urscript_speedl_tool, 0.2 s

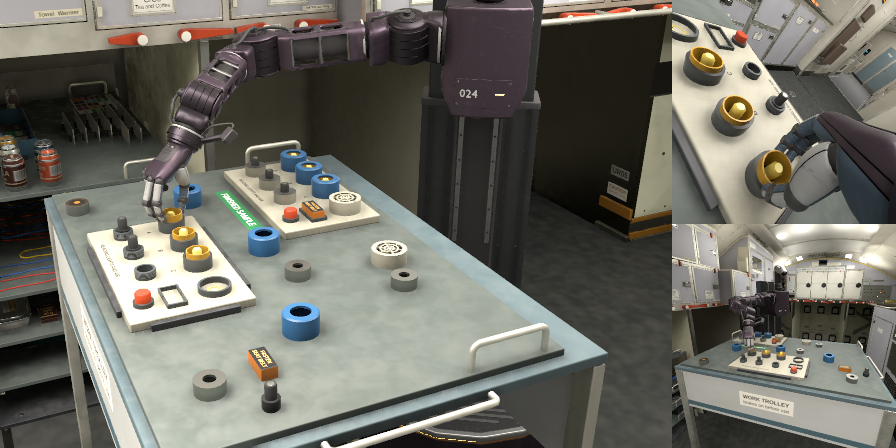R -288 577 1343, 1 100 -3, -66 -2 -75, 31, tips 13 18 104, 20 62 105, 5 60 105, -8 36 47, -18 35 43. Base. Camera 1438, 0 41 91, 100 0 0

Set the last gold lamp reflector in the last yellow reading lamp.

speedl(in_tool([0.001, 0.004, -0.006, 0.00, 0.00, 0.00]), a=5)
rq_move(151)
set_thumb([-0.005, -0.040, 0.005])
set_index([0.004, 0.031, 0.005])
set_middle([0.000, 0.021, 0.005])
set_ring([0.000, 0.000, 0.000])
set_little([0.000, 0.000, 0.000])
set_base([0.000, 0.000, 0.00])
